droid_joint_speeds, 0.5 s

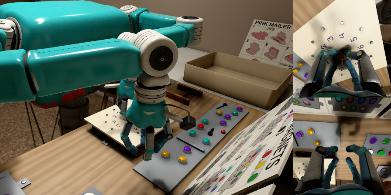R joints 86 50 -63 90 -88 97 14, 516 -193 97, -1 1 -100, -72 -69 0, 31, tips 0 -22 123, 22 0 123, 0 22 123, -22 0 123. L joints 97 17 -75 96 -89 88 -71, 359 -55 50, 0 0 -100, -98 -19 0, 19, tips 0 16 123, 16 0 122, 0 -17 122, -17 0 122. Torso joints 310. Base. Camera 735 -515 419, -51 73 -46, 80 60 6

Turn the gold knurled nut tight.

[0.00, 0.00, 0.00, 0.00, 0.00, 0.00, 0.00, 0.75, 0.000, 0.000, 0.000, 0.000, 0.000, 0.000, 0.000, 0.000, 0.000, 0.000, 0.000, 0.000, 0.00, 0.00, 0.00, 0.00, 0.00, 0.00, -0.38, 0.96, 0.000, -0.004, -0.003, -0.005, 0.000, -0.002, 0.000, 0.006, -0.003, 0.004, 0.000, -0.002, 0.000, 0.000, 0.000, 0.000]
